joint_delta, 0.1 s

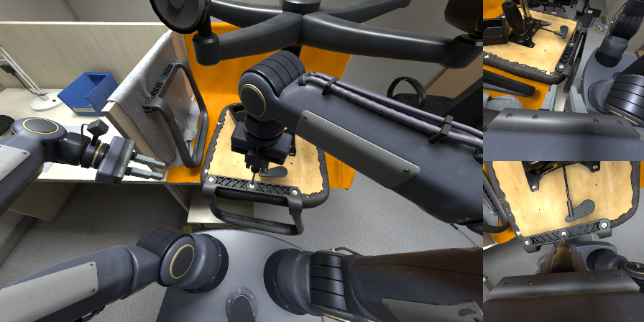R joints -85 12 -31 96 -10 85 64, 274 10 233, 11 3 -99, -16 -99 -5, 27. L joints -10 -26 -38 115 15 87 78, 244 276 190, 20 -74 -65, -97 -26 0, 26. Torso joints 318. Base. Head 9 54. Camera 42 12 572, 57 9 -81, 15 -99 0

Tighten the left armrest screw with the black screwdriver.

R529501530497501503211473 B500500500 E500500
